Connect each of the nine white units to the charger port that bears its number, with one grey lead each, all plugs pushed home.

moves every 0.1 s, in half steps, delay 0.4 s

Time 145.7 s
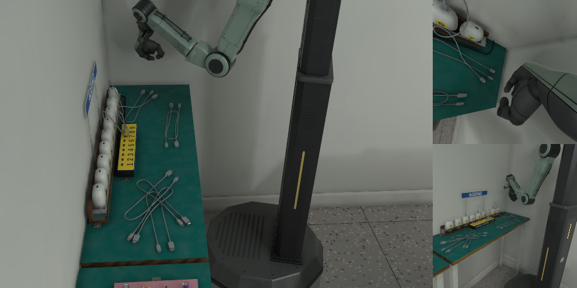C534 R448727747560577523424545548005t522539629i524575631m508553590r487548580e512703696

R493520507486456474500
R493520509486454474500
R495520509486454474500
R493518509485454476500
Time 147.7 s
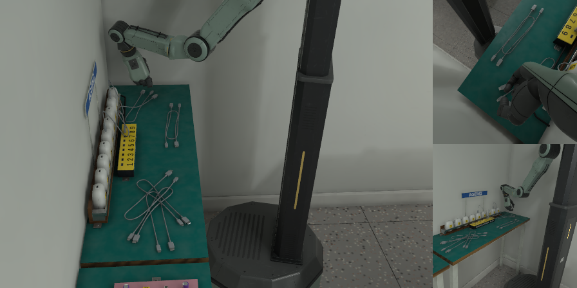C534 R438753754516571569536561429005t522539629i524575631m508553590r487548580e492691705

R502528486466460487500
R510530483466460485500
R511528480466462487500
R514522484474474489500
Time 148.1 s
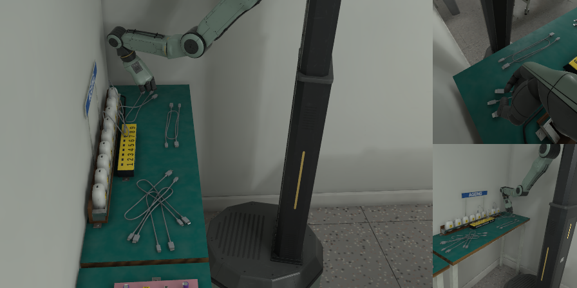C534 R437761751504585553565538434005t522539629i524575631m508553590r487548580e489688707

R515512490485486492500
R511506494491494493500
R506504497495498497500
R502502500498498498500
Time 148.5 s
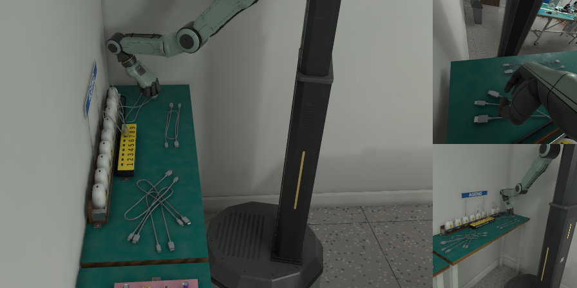C534 R439767747502595532584516448005t522539629i524575631m508553590r487548580e485685709

hold
R500500500
hold
hold
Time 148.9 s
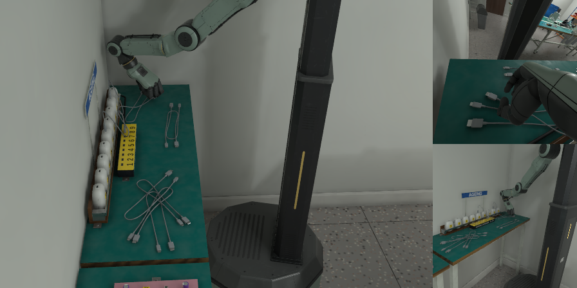C534 R441768745504596528586511450005t522539629i524575631m508553590r487548580e484684709

R502510502
R503522504
R503528506500502500500
R501530506
R501524504
R501514504
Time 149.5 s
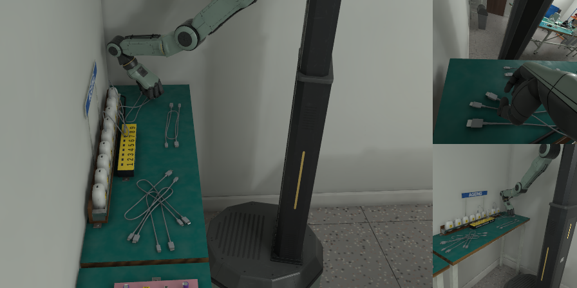C534 R441771746504596528586511450005t522539629i524575631m508553590r487548580e483683710

R500506502
Ri500499500
hold
Rt500501500i500499500
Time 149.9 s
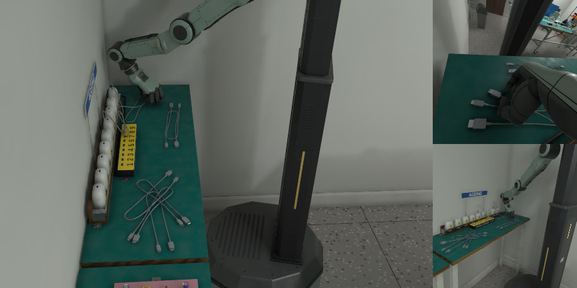C534 R441776747505596528586510449005t522539629i524574631m508553590r487548580e479677713

Rt500504500i500496500
hold
Rt500504500i500496501
Rt500503500i500496501
Rt500503499i500496500
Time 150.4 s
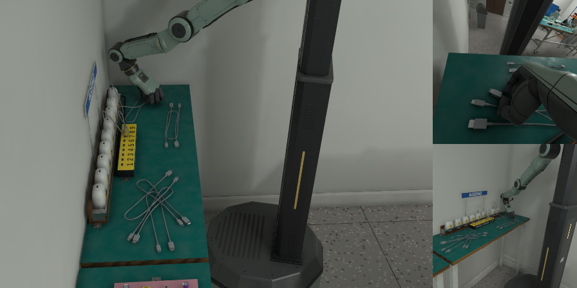C534 R442776747505596528586510449004t522540629i524573630m508553590r487548580e478677713

Rt500504500i501495500
Rt500504500i501495500
Rt500504500
R500496500t500502499i500497499
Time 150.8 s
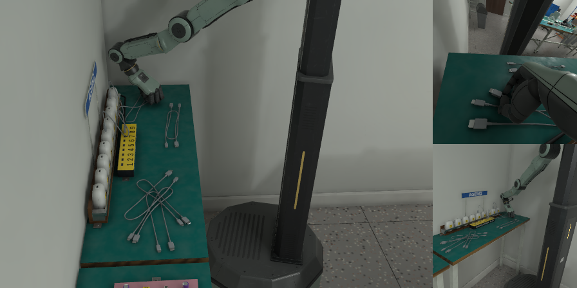C534 R442776747504596528586511449000t522544629i524568631m508553590r487548580e478677713

R500492498t501504497i501495497m500500497r500500498
R499484496t501504497m500500496r500500496
R499478492t501505497i501494497
R499478492m500500496r500500496
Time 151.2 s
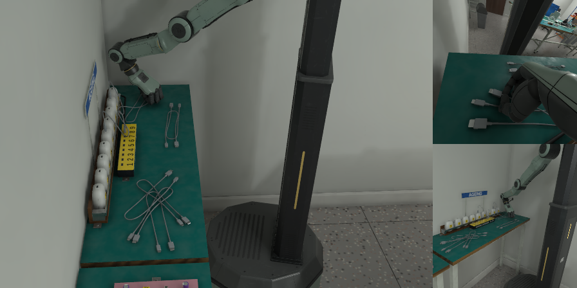C534 R441776747504596528586511450000t522547629i525565631m508553590r487548580e479678713

R501480494t501506497m500500496r500500497
R499486496t501505497i501495497r500500497
R500492498m500500496r500501497
Rt501505498r500501497
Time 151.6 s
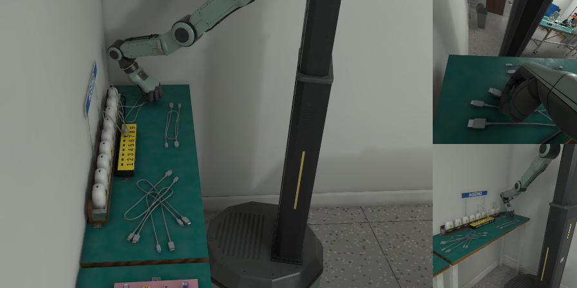C534 R441772746504596528586511450000t522547629i525564631m508553586r487548576e483682710

Rm501500496r500501497
Rr500501498
hold
Rm500501499r500501499
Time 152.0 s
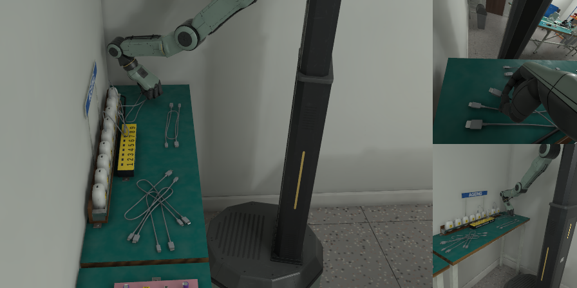C534 R441769745504596528586511450000t522547629i525564631m508553580r487549571e484684709

R500496502504504499500
R501494504510512501500
R501490508518526501500
R504484512527538502500
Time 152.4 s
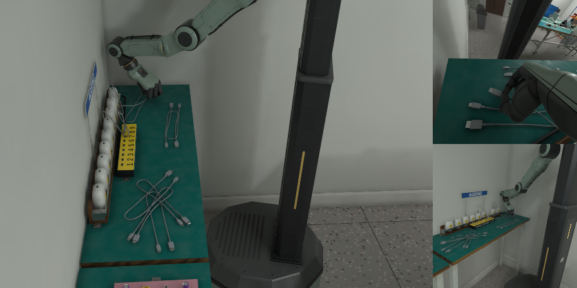C534 R441769745504596528586511450000t522547629i525564631m509553578r487550569e484684709

R504482514531544504500
R506482511533546504500t501506497
R505482507531546504500i501494496m500500499r500501499
R503482506531548504500t501508496i501493496
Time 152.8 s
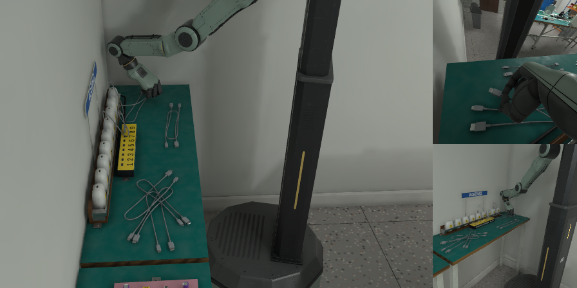C534 R442767747508593537577517439000t522547629i525564631m508554577r487551569e485685709

R503482504529548504500i501492495
R502482502529548506500t501509495i501491495
R502482500529548508500t502510495
R501484496527548508500
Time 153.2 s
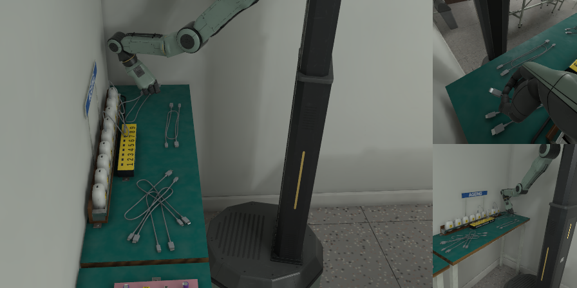C534 R443763750522582553551536422000t522547629i525564631m509554576r487552568e487686709

R501486494525548509500i502491494
R499486494525548509500
R497486492525550509500
R496488488524550511500
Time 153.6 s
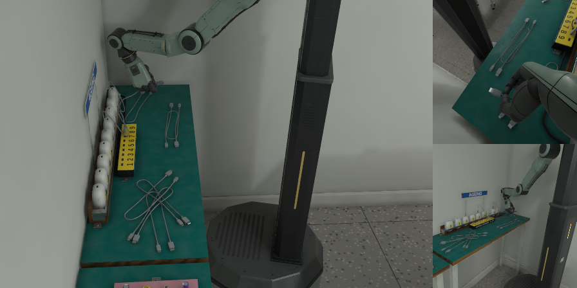C534 R445758750542569558514559420000t522547629i525564632m509554576r487552568e489688708

R494490487522550511500
R492490485520550513500
R490490483520550513500
R487490482518552514500
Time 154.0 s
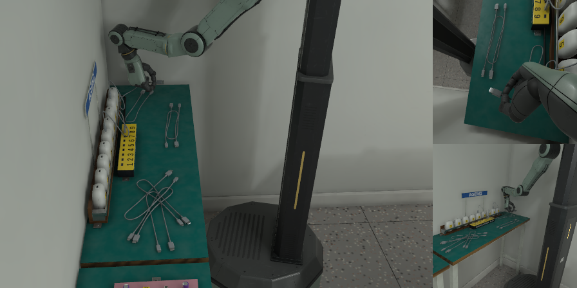C534 R445755748557563553484571432000t522547629i525564631m509554576r487552568e491690707

R483490480516552516500
R481492478515550518500
R478492475513550520500
R476490471509550523500
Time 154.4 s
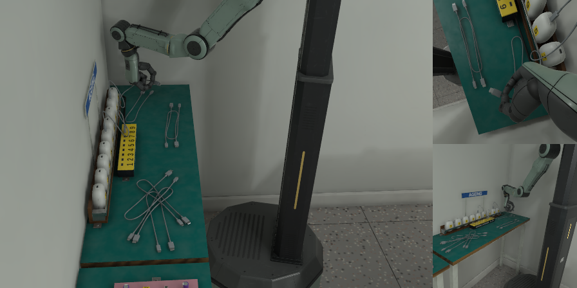C534 R443752743570562535451577460000t522547629i525564631m509554576r487552568e494692706

R471486464506550525500
R468484458502548530500
R462478445497542535500
R458472429489534540500
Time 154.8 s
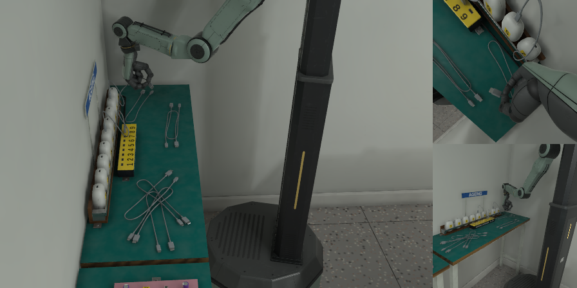C534 R438750737569571514429570491000t522547629i525564631m509554576r487552568e498695704

R462466414486516544500
R471460405484494545500
R480460402486476542500
R489462407489464540500
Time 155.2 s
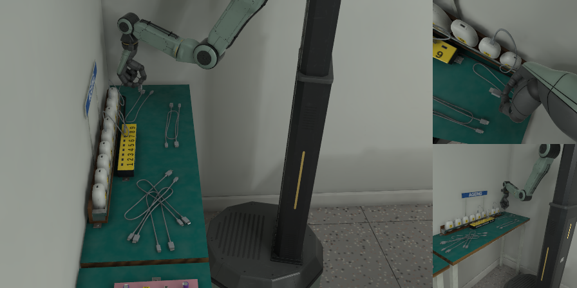C534 R428746723548587492414549515000t522547629i525564631m509554576r487552568e506700699

R496464416493458537500
R501468423499456535500
R506470428503454534500
R509472434505452534500
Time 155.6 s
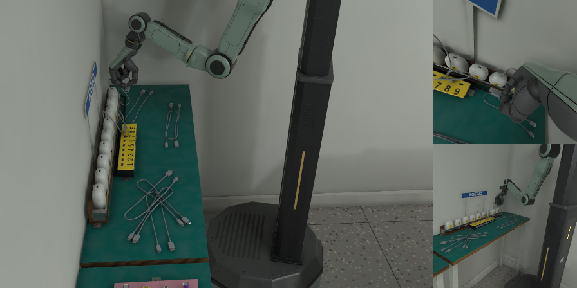C534 R422738702519597487402519498000t522547629i525564631m509554576r487552568e518705692

R510472440507454533500
R510474442509454533500
R510476444511456535500
R509474448511458537500
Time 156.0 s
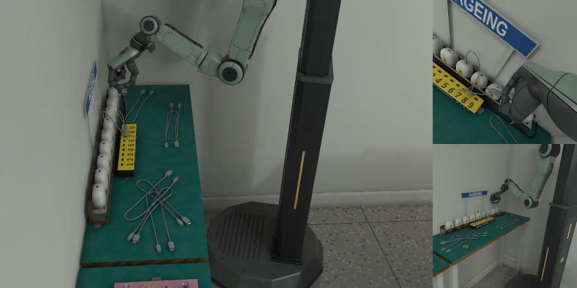C534 R422731688499600492405497469000t522547629i525564631m509554576r487552568e528708688

R511474450513458537500
R512476452515460536500
R510474454515462538500
R510476456514464541500
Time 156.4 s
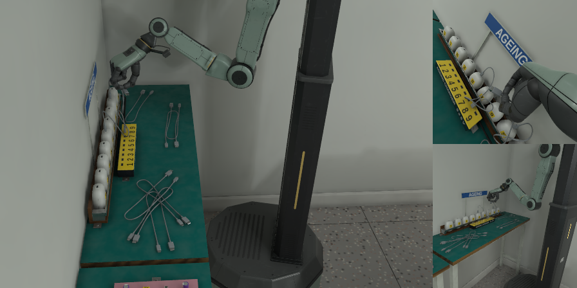C534 R423725675475597496425478438000t522548629i525564631m509554576r487552568e535709685

R510474458516466542500
R511474460516468542500
R509476460516470544500
R507478463518472546500
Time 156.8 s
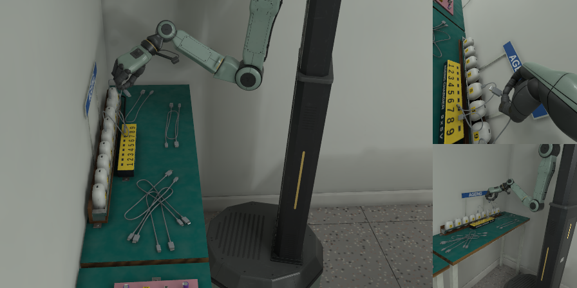C534 R424718663446584495460468414000t522548629i525564631m509554576r487552568e542710683

R507480465518474546500
R508482467519476548500
R506492469519480548500
R502506473518484546500
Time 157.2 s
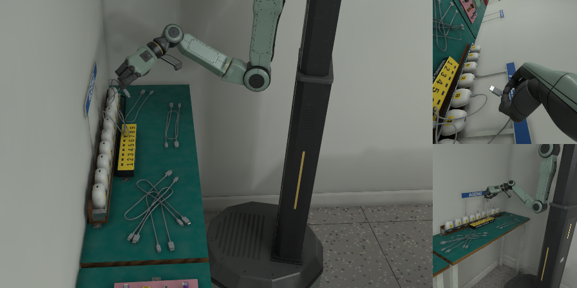C534 R425712655425565490488472405000t522548629i525564631m509554576r487552568e549710683

R497520480515490536500
R495532491509496523500t501508496i501492496
R495532497506500511500t501505497i501495497
Ri501495498
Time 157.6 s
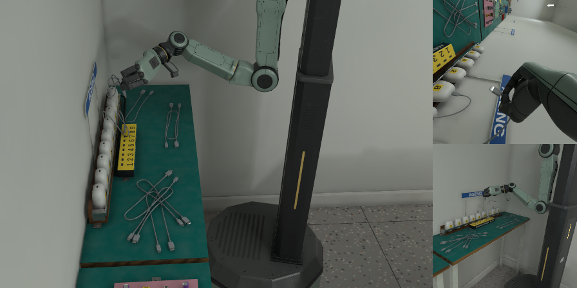C534 R426708647408536484512486402000t522548629i525564631m509554576r487552568e556710682

R500502500
hold
Rm500500501
hold
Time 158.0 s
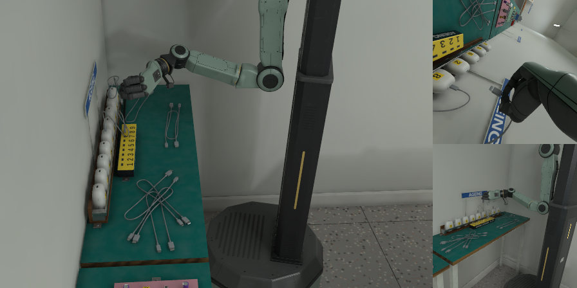C534 R425713645404523484516495401000t522547629i525564631m509554576r487552568e559710682

R500508500e500510500
R500524500e500524500
R500538500e500536500
R500548500e502540500
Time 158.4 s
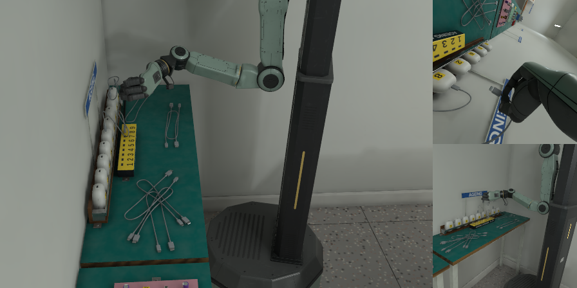C534 R425713645404523484516495401000t522547629i525564631m509554577r487552568e558710682

R500550500e502540500
R500542500e500540500
R500540500e500540500
R500540500e500540500
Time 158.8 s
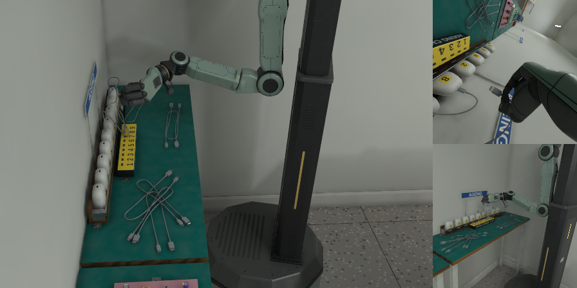C534 R425723645404523484516495401000t522547629i525564631m509554577r487552568e559717682

R500536500e500540500
R500538500e500540500
R500534500e500540500
R500522500e498536500
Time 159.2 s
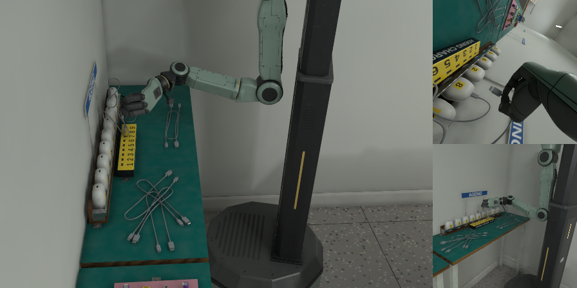C534 R425731645404523484516495401000t522547629i525564631m509554577r487552568e559726682

R500508500
hold
hold
hold
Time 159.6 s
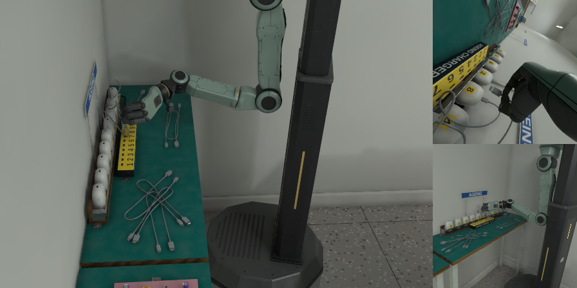C534 R425738645404523484516495401000t522547629i525564631m509554577r487552568e559734682

R500508500
R500516500
R500514500
R500508500
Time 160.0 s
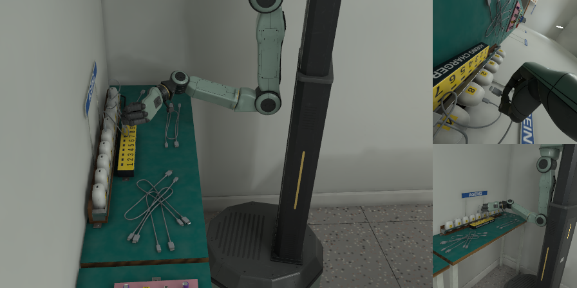C534 R425738645404523484516495401000t522547629i525564631m509554577r487552568e558735682

hold
hold
hold
hold
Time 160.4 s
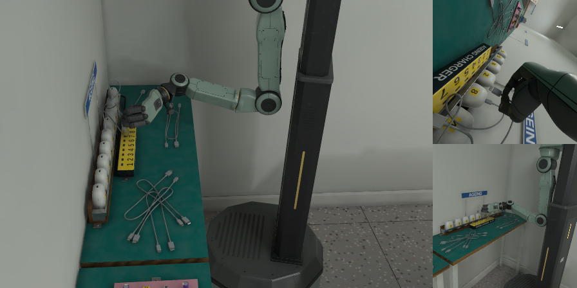C534 R425741645404523484516495401000t522547629i525564631m509554577r487552568e559734682

hold
R498518500505500505500
R498536498507500509500
R498548498505500507500
R496554499505500503500
R498546500502500502500
R500530500i501495497
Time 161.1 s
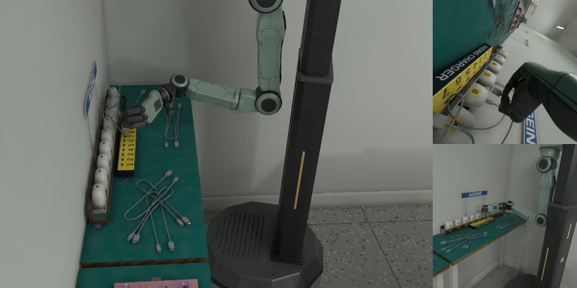C534 R425743645404521484516498401000t522547629i525564631m509554577r487552568e559734682

R500520500
R500514500
R500514500r500499501
R500514500
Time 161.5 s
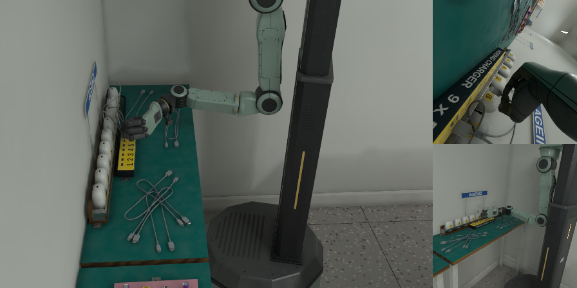C534 R424753645403518484516501401000t522547629i525564631m509554577r487552568e559734683

R500512500
R500514500t501506497
Rt501507496i501494496m500500499r500501499
Rt502508496i502493496
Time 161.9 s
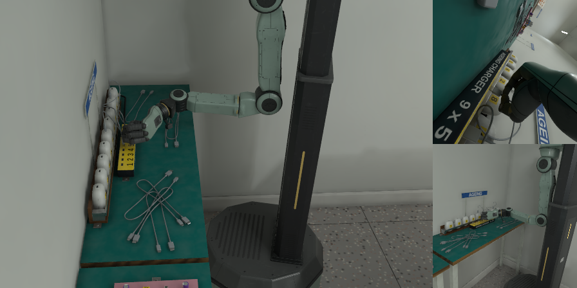C534 R424757645403518485516501401000t522547629i525564631m509554577r487551568e559734683

Ri502492495
R500508500t502509495i501491495
Rt502510495i501490495
hold
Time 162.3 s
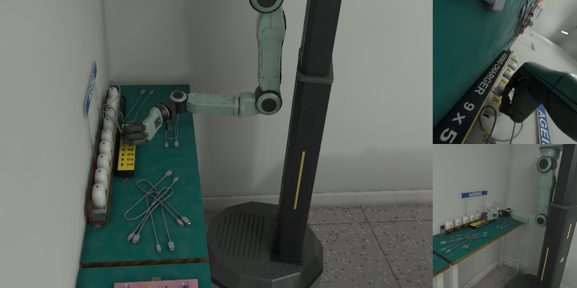C534 R424757645403518485516501401000t521547629i525564631m509554576r487551568e559734683

R500508502t503512493i502489493
R502512502t504517490i504484489
R504518501t504519489i504482488
R504524501t504519488
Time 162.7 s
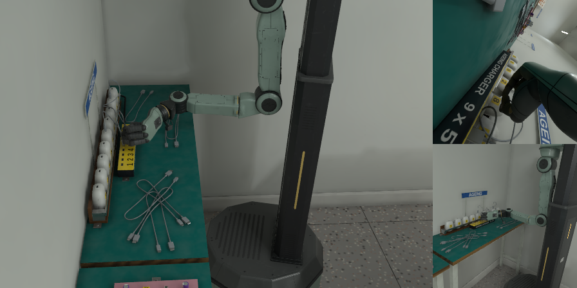C534 R424758645403518485516501401000t521548629i525564631m509554576r487552568e559734683

R502524502
R502526502
R500528500
hold
